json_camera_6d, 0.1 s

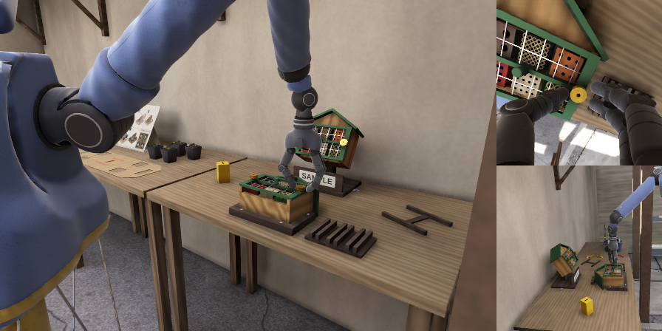R 168 57 1027, 1 96 28, 94 8 -33, 34, tips 0 -29 176, 15 27 178, -15 27 178. Base. Camera 480, -1 -96 -28
{"arm": {"position": [0.168, 0.057, 1.027], "rotation": [0.344, -0.268, 0.900, 0.939, 0.084, -0.334], "gripper": 0.034, "thumb": [0.000, -0.029, 0.176], "index": [0.015, 0.027, 0.178], "middle": [-0.015, 0.027, 0.178]}, "base": [0.000, 0.000, 0.000]}

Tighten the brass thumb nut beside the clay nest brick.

{"arm": {"position": [0.167, 0.058, 1.028], "rotation": [0.038, -0.281, 0.959, 0.999, -0.002, -0.040], "gripper": 0.024, "thumb": [0.000, -0.024, 0.176], "index": [0.015, 0.023, 0.178], "middle": [-0.015, 0.022, 0.178]}, "base": [0.000, 0.000, 0.000]}
